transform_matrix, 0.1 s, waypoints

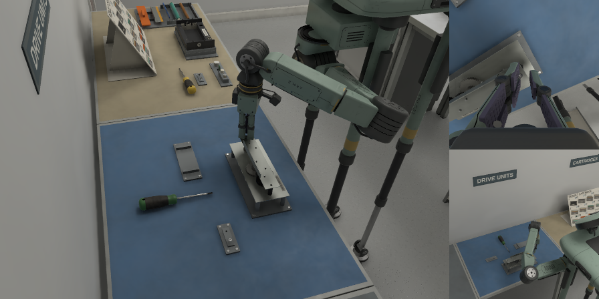R 497 154 103, -1 -1 -100, -50 -86 1, 17. Base. Camera 830 999 814, -23 -72 -66, -96 28 2
matrix: 0.863 -0.505 -0.009 0.497 -0.505 -0.863 -0.009 0.154 -0.003 0.012 -1.000 0.103; gripper: 0.017
base: 0.000 0.000 0.000

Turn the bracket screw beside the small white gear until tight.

matrix: 0.860 -0.510 0.001 0.499 -0.510 -0.860 0.001 0.157 0.001 -0.001 -1.000 0.109; gripper: 0.020
